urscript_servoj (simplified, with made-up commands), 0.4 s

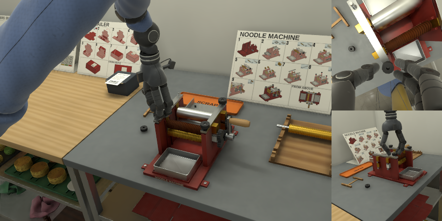R joints 9 131 -27 127 -53 23 -84, 435 -647 190, 1 0 -100, -90 -43 -1, 33, tips 0 -28 176, 15 27 178, -15 27 179. Torso joints 660. Base. Camera -506 -666 760, 85 -1 -52, -7 -99 -11
servoj([0.1536, 2.2877, -0.4726, 2.2100, -0.9163, 0.4042, -1.4641])
rq_move(200)
set_thumb([0.000, -0.028, 0.176])
set_index([0.015, 0.027, 0.178])
set_middle([-0.015, 0.027, 0.179])
set_torso([0.660])
set_base([0.000, 0.000, 0.0000])

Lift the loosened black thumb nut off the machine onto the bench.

servoj([0.1892, 2.2405, -0.4608, 2.2052, -0.9854, 0.3939, -0.6959])
set_index([0.015, 0.028, 0.178])
set_middle([-0.015, 0.027, 0.178])
set_base([0.000, 0.000, -0.0001])
